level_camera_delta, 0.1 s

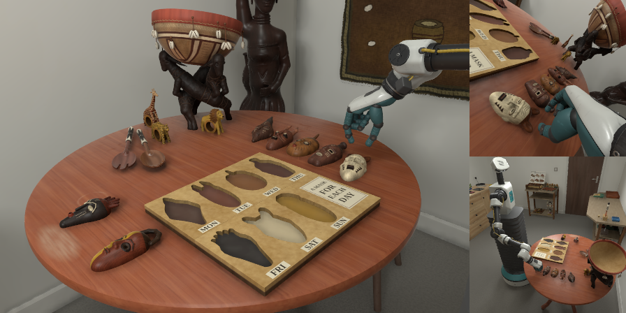R 293 382 886, -2 100 2, -88 -2 48, 14, tips 15 26 124, 15 67 126, 6 44 75, -10 40 66, -21 39 60. Base. Camera 436, -2 42 91, 100 4 0

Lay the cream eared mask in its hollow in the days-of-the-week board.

R485491472500500500500t500500500i499500500m500500500r500500500l500500500
